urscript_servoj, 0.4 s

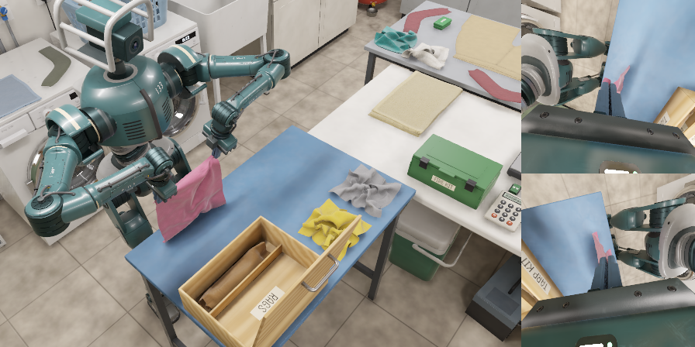R joints 97 43 -96 128 111 -87 -5, 272 -126 1041, -30 1 -95, -95 2 30, 3. L joints 95 41 -92 127 112 -91 -6, 275 122 1048, -31 0 -95, 95 -2 -31, 2. Torso joints 454. Base. Camera 1142 -591 2084, -48 51 -72, 75 66 -4
servoj([1.6970, 0.7497, -1.6696, 2.2394, 1.9455, -1.5210, -0.0805]) # right
rq_move(249) # right
servoj([1.6536, 0.7213, -1.5975, 2.2147, 1.9495, -1.5816, -0.0985]) # left
rq_move(251) # left
set_torso([0.454])
set_base([0.000, 0.000, 0.0000])

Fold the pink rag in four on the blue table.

servoj([1.6875, 0.7375, -1.7046, 2.1915, 1.8790, -1.5057, -0.1221]) # right
rq_move(244) # right
servoj([1.6433, 0.7153, -1.6277, 2.1681, 1.8798, -1.5612, -0.1461]) # left
rq_move(248) # left
set_torso([0.456])
